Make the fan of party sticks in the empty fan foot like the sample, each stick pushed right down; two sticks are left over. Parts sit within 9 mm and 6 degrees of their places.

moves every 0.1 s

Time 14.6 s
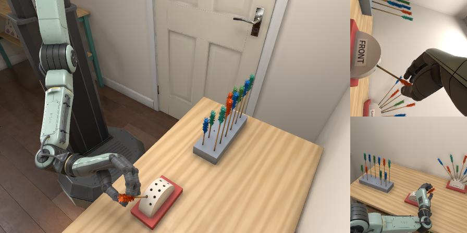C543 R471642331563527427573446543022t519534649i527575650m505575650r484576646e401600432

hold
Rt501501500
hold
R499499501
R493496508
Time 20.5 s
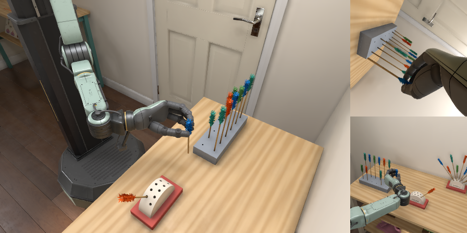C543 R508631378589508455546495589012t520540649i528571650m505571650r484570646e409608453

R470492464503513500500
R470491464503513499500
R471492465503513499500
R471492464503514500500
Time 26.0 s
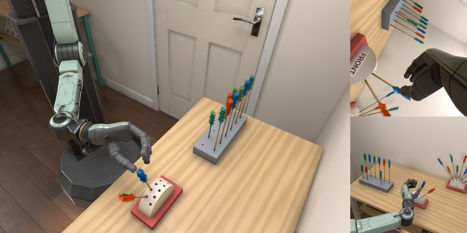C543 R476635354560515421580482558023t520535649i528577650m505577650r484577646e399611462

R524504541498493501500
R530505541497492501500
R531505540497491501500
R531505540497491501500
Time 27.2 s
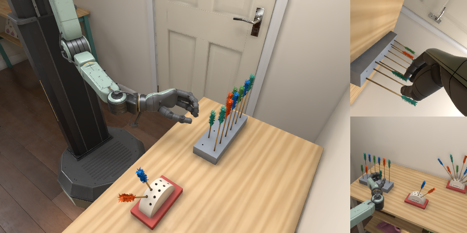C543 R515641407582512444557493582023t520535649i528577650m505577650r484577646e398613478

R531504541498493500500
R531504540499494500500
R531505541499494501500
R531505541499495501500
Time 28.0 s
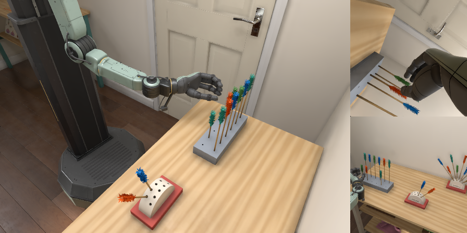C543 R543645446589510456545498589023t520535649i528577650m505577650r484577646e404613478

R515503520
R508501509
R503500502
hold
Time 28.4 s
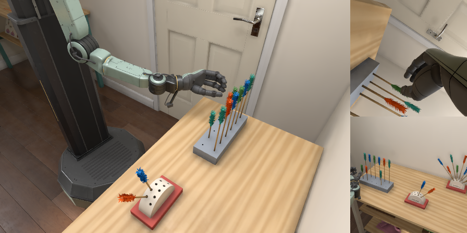C543 R547646451589510457544498590023t520535649i528577650m505577650r484577646e406613478

hold
R508500495
R517501490501500500500
R521502488
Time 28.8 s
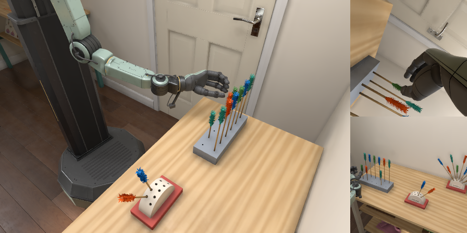C543 R551646449590511457543497590023t520535649i528577650m505577650r484577646e410612476

R520503489501500500500
R517502491
R513501494
R507500497
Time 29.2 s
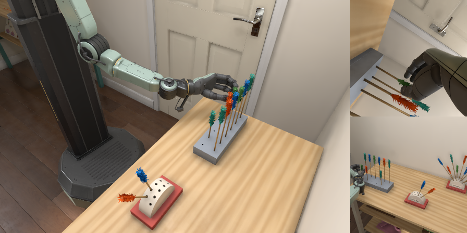C543 R559647445590511457543496590023t520535649i528577650m505577650r484577646e419610472

R502500499
hold
hold
Rt500506500i500496500m500496500r500496500
Rt500507500i500494500m500495500r500494500
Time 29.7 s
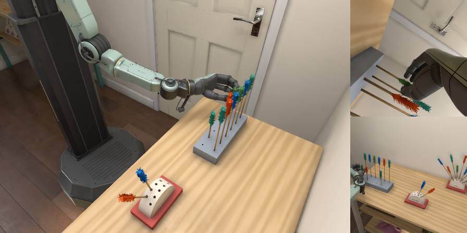C543 R559647445590511457543496590022t520536649i528577650m505577650r484577646e420610472

Rt500507500i500494500m500495500
Rt500506500i500494500m500495500r500494500
Rt500501499i500494500m500495500r500499500
Rt500504498i499498499m500499499r500499499
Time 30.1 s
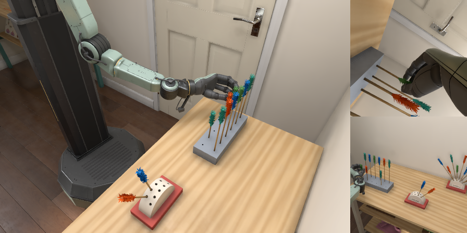C543 R559647445590511457543497590012t520540650i528571651m505571651r484571646e420610472

R500499501499500500500r500498499
R499496503497500499500r500499500
R499490503497500499500
R499482502498500499500
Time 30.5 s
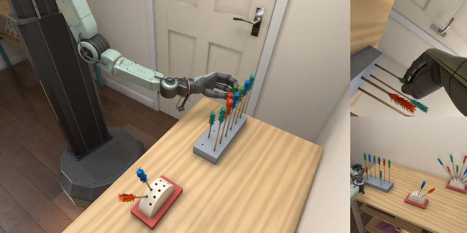C543 R559645446590509457543499590012t520540649i527571650m505572650r484571646e418610473

R499477501
R500477500
R500483500
R500493500
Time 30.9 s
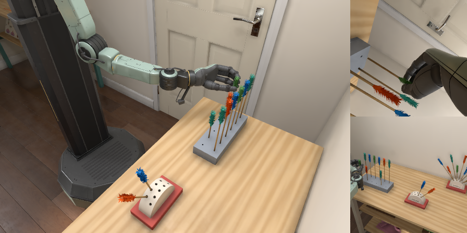C543 R559636446590508457543500590012t520541649i527572650m505572650r484571646e416611474

hold
hold
R491493499
R480487497499502500500
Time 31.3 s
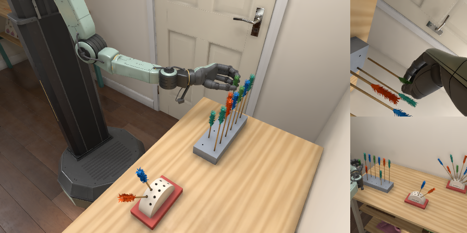C543 R557634446590508457543500590012t520541649i527572650m505572650r484571646e414611474

R470486488499504500500
R465486477498505501500
R466490469497506501500
R468493464497507501500
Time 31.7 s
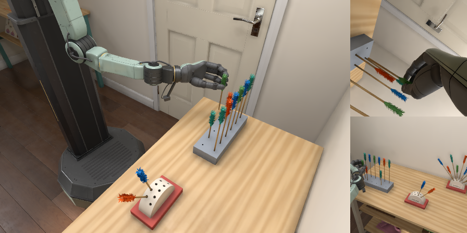C543 R543629437586508450550503587012t520541649i527572650m505572650r484571646e403613478

R470495461497507501500
R470496460497507501500
R471498459497508501500
R472498458497508501500
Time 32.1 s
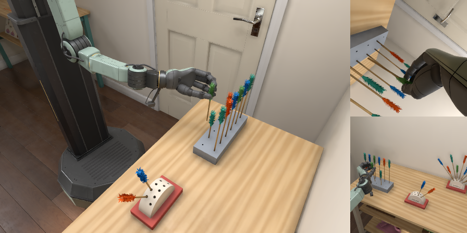C543 R530627419581507441558507581012t520541649i527572650m505572650r484571646e398613479

R473498458498507501500
R473499458498507501500
R473498457497508501500
R473498457497508501500
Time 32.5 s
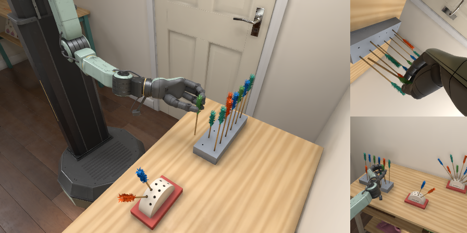C543 R517626400574506433566511574012t520541649i527572650m505572650r484571646e398613479

R474498458497507501500
R474498458497507501500
R474499458497507501500
R473499457498507501500
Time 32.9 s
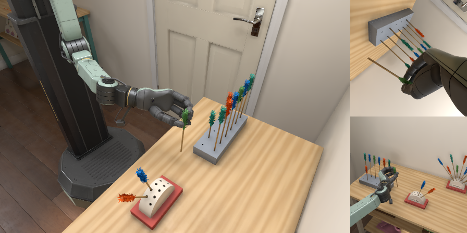C543 R507625383568504427572515568012t520541649i527572650m505572650r484571646e399613475

R474498457498507501500
R474499459497508502500
R476500463497507502500
R480503469498506501500
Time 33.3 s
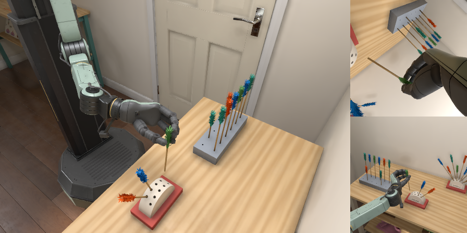C543 R494625362560502420579519559012t520541649i527572650m505572650r484571646e401612469

R487506479499505500500
R493510490
R497507497
hold
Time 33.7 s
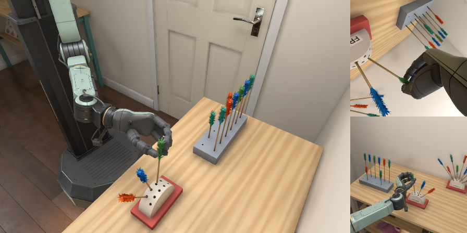C543 R490628356556501417581520555012t520541649i527572650m505572650r484571646e401612466

hold
R499501500
R498503500
R498504500
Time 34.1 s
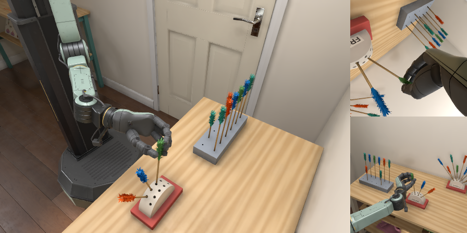C543 R489628356556501417581520555012t520541649i527572650m505572650r484571646e401612466

R499504500
R500504499
R500504499
hold
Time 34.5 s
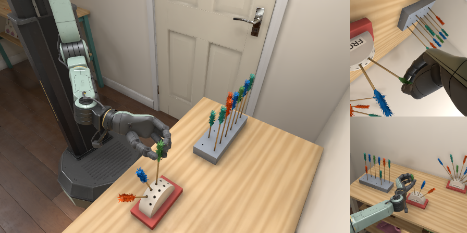C543 R489630356556501417581520555012t520541649i527572650m505572650r484571646e401612466

R500501500
hold
R500500500
hold
R499504499
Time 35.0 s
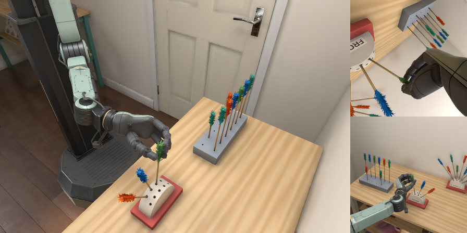C543 R489631356556501417581520555012t520541649i527572650m505572650r484571646e401612466

R499509499499500501500
R499510499
R500510500499500501500
R501509501498500502500
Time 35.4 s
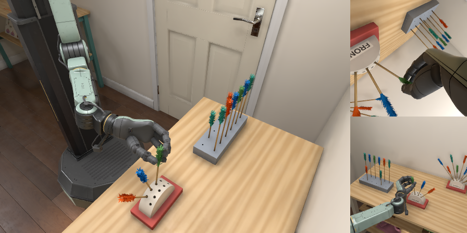C543 R489635355556500417581522555012t520541649i527572650m505572650r484571646e401612465

R502507502497500503500
R501505501
hold
R500500500
hold
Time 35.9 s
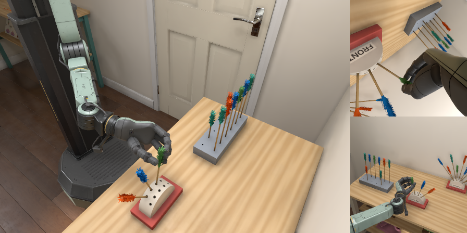C543 R489637356556500417580525554012t519541649i527572650m505572649r484571646e401612466

Rt500503500m500500501
Rt500501500i500499500m500500501
Rt500499500i500501500m500501500r500501500
hold
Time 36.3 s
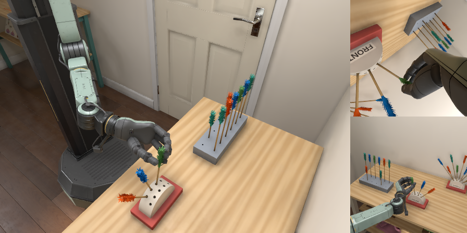C543 R489637356556500417580525554014t519540649i527572650m505572650r484571646e401612466

Rt500499500i500501500m500501499r500502500
Rt500499500i500501500m500502500r500502500
Rt500497500i500503500m500504500r500504500
Rt500496500i500505500r500504500
Ri500504500r500505500
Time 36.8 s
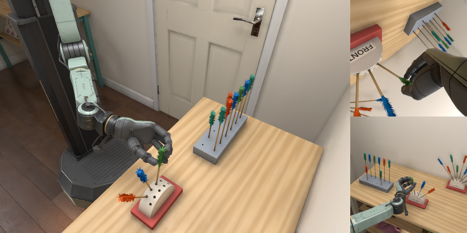C543 R489637356556500417580525554018t519538649i527575650m505575650r484574646e401612466

Ri500502500r500503500
R499500502
R494500510
R489500520
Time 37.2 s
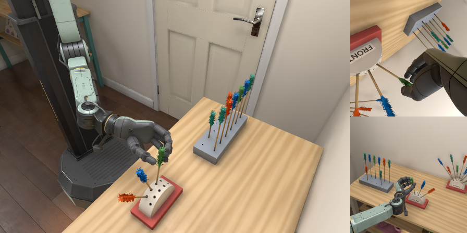C543 R488637358556500417580525554023t519535649i527578650m505577650r484578646e400612468

R492501531501497499500
R500502538503493498500
R514503541504491498500
R526504541505489498500
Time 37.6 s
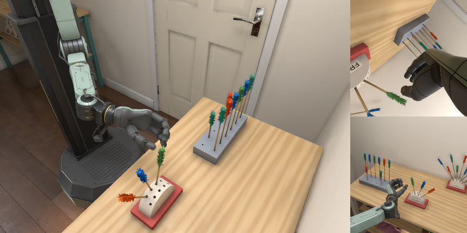C543 R489637374563502422576521562023t519535649i527578650m505577650r484578646e397613477

R532505541506488498500
R533505540506489498500
R533505540505489498500
R533505540505488498500
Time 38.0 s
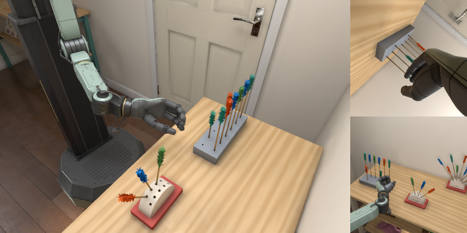C543 R503640392575506434565514575023t519535649i527578650m505577650r484578646e396613479

R533505540506488497500
R533506540506488497500
R533505541505489498500
R533505541505490498500
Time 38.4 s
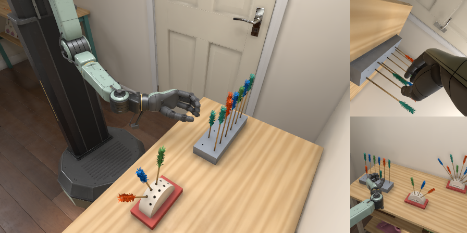C543 R516642409584508447553506585023t519535649i527578650m505577650r484578646e399613478

R532505542505490498500
R532505542504490499500
R532505540503492499500
R529505537503493499500
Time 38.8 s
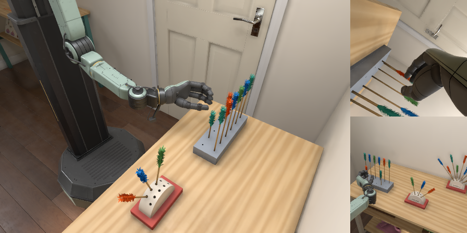C543 R531644428591509459541499591023t519535649i527578650m505577650r484578646e403613476

R523504530503495499500
R516502521501497499500
R508501510
hold
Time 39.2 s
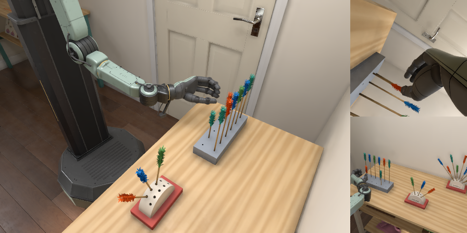C543 R539646440593509464536496593023t519535649i527578650m505577650r484578646e406613475

R500500500
R500500500
R502500499
R510500496501499500500
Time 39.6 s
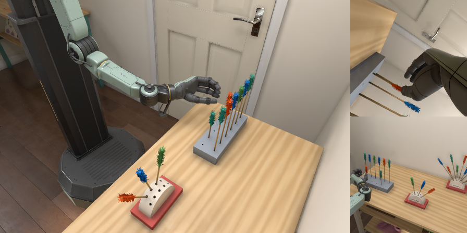C543 R540646440593509465536496593023t519535649i527578650m505577650r484578646e406612475

R518501494
R522502492
R521502492500500501500
R517501493
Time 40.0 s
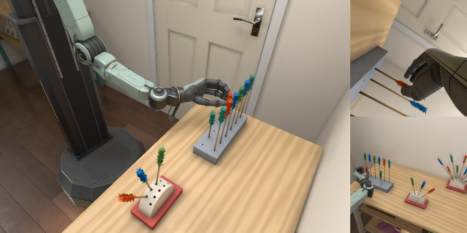C543 R550647437593510466535495594023t519535649i527578650m505577650r484578646e415611470

R513501495
R508501497
hold
hold
hold
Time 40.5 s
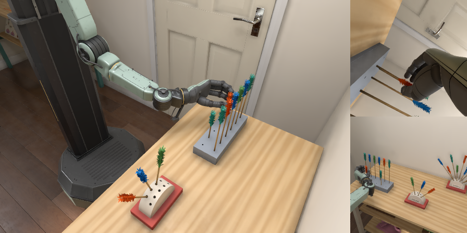C543 R552647436593510466535495594023t519535649i527578650m505577650r484578646e419609468

Rt501503500i500497500m500499500r500497499
Rt501506500i500494500m500495500r500494499
Rt500506500i500494500
Rt500506500i500493500m500495500r500495500
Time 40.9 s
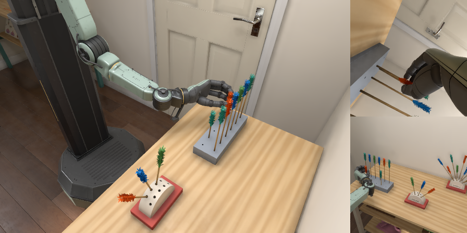C543 R552647436593510466535495594014t520540649i527573650m505573650r484573645e419609468

Rt500501500i500493500m500495500r500496500
Rt500503499i500498499m500499500r500495500
R500499500r500494500
R500497502498500500500r499500500
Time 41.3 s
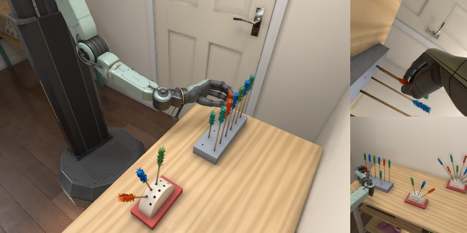C543 R552647436593510466535495594013t519539649i527570650m505571650r484570646e419609468

R500493504496500499500r500499500
R499485503497500499500i500499500r500498499
R499479501r501498499
R500477500
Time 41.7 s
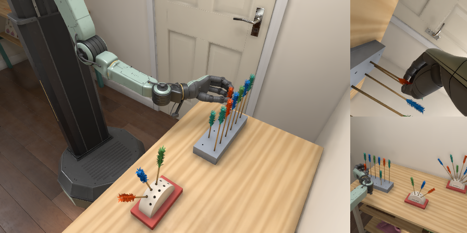C543 R552642437593508465535499594013t519539649i527570650m505572650r483570646e417610469

R500479500
R500488500
R500496500r499500500
hold
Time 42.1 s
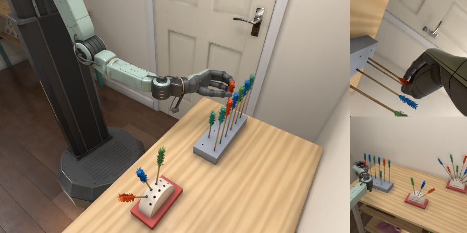C543 R552636437593508465535499594012t519540649i527571650m505572650r484569645e415611470

hold
R491499494498502500500
R480497486496503501500
R469497478495505502500
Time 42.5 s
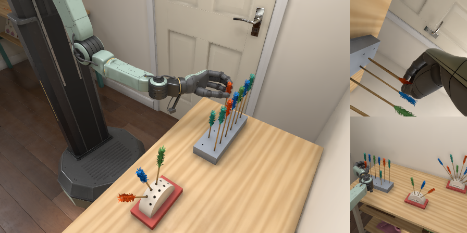C543 R548635434593508463537502593012t519540649i527571650m505572650r483570646e412611471

R463496471493508503500
R462497467491509503500
R464498466490510503500
R465499463490510504500
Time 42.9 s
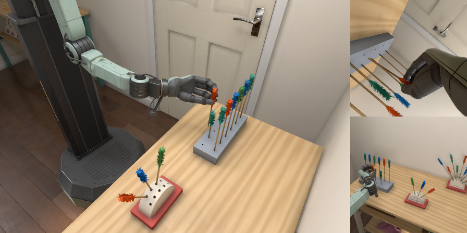C543 R533633421588507453546513588012t519540649i527571650m505572650r483570646e402613476

R467499461490511504500
R469499460489511503500
R471499459489511503500
R472499457489512504500
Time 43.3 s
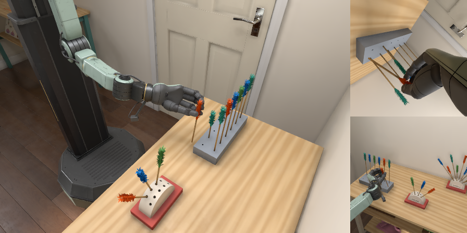C543 R517633401578502438559531575012t519540649i527571650m505572650r483570646e398613478

R473499456489512505500
R475500455488513505500
R477500455488513504500
R480502461489512504500
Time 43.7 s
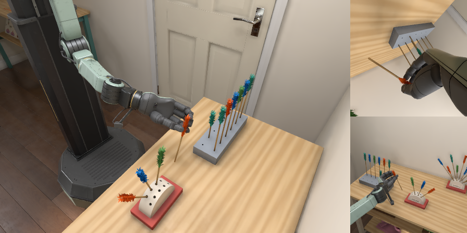C543 R506632381566494425568547556012t519540649i527571650m505572650r483570646e398613477

R484504468490511504500
R489507479493508503500
R494509489496504501500
R497506496
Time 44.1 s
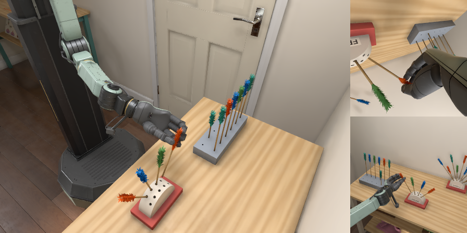C543 R500634371558488419572555543012t519540649i527571650m505572650r483570646e399613476

hold
hold
hold
R499502499
R498504499500500499500
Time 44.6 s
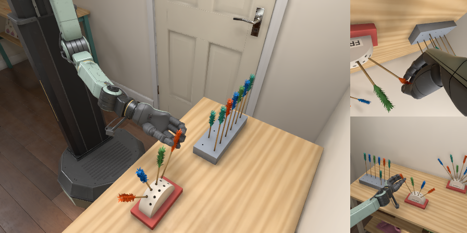C543 R500635370557487419572555542012t519540649i527571650m505572650r483570646e399613476

R498504498
R498503498
R499503498
R499504498
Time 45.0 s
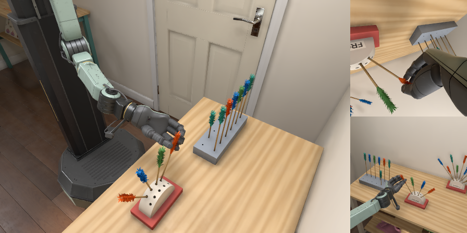C543 R499637370557487419572554542012t519540649i527571650m505572650r483570646e399613476

hold
hold
hold
R498504499
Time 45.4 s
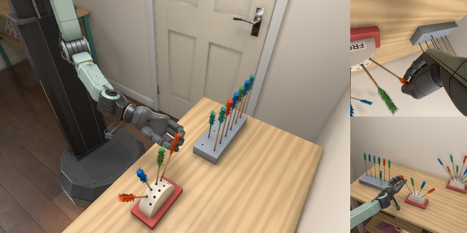C543 R499638369557487419572554542012t519540649i527571650m505572650r483570646e399613475

R497507497
R497509496
R497510496499500501500
R498509498497499502500
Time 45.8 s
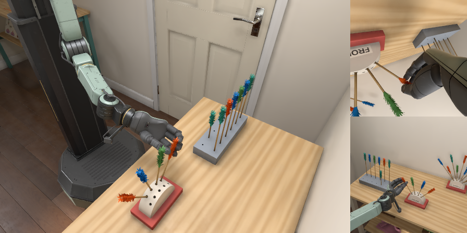C543 R497641368557487419572555542012t519540649i527571650m505572650r483570646e399613474

R499507499
R499505500499500501500
hold
hold
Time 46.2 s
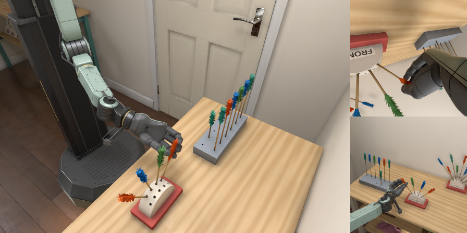C543 R497643368558485420571557541012t519540649i527571650m505572650r483570646e400613474

hold
Rt500502500i500499500
Rt499500500i500499500
Rt500499500i500501500m500501500r500501500
hold
Rt500499500i500502500m500502500r500502500
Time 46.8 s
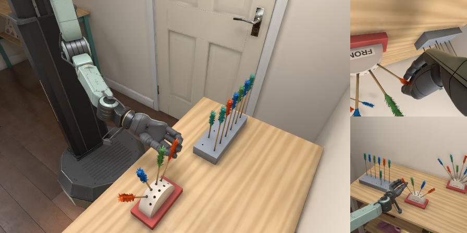C543 R497643368558485420571557541015t519539649i527572651m505572650r483571646e400613474

Rt500498500i500502500m500502500r500502500
Rt500495500i500505500m500505500r500506500
Rt501496500r500506500
Rt501498500
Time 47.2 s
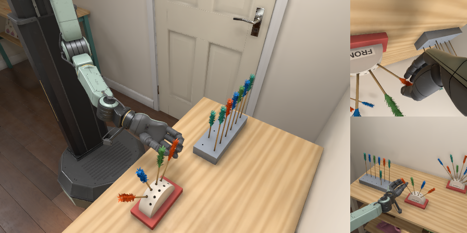C543 R497643368558485420571557541023t519534649i527577651m505577650r483577646e400613474

Rr501502500
hold
hold
R497500505
R490502514
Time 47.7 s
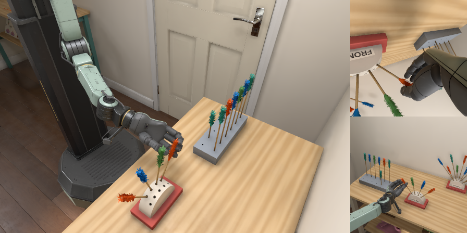C543 R496644369558486420571557541024t520535649i527577651m505578650r484578646e399613475

R488502522502498499500
R492499526505496497500
R503494528509493496500
R517488529512490495500
